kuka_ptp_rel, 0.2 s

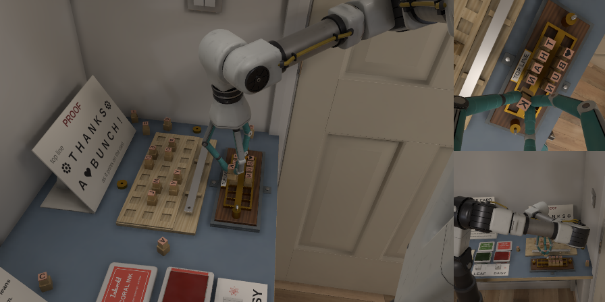R joints 52 65 -80 127 63 -88 -137, 398 -314 97, -8 -11 -99, -94 -32 11, 9, tips 0 -19 200, 5 4 199, -5 4 199. Torso joints 488. Base. Camera 117 277 691, 35 -68 -64, -87 -49 5

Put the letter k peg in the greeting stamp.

PTP_REL {A1 -0.86, A2 -0.67, A3 -1.68, A4 -1.71, A5 -1.61, A6 2.28, A7 -1.12}
GRIP(0.0)
